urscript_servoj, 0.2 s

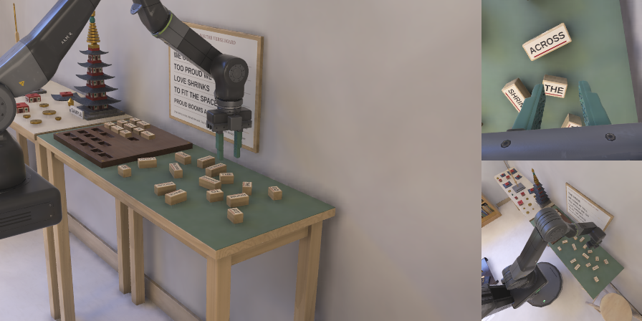R joints 8 54 72 -1 53 -84, 627 -144 813, 0 -1 -100, 97 -24 0, 38. Torso joints 419. Base. Camera -294 -1294 1324, 60 72 -34, 77 -63 3
servoj([0.1339, 0.9439, 1.2644, -0.0096, 0.9281, -1.4574])
rq_move(167)
set_torso([0.419])
set_base([0.000, 0.000, 0.0000])

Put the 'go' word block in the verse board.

servoj([0.2336, 0.9924, 1.1654, -0.0075, 0.9776, -1.5235])
set_base([0.000, 0.000, -0.0005])
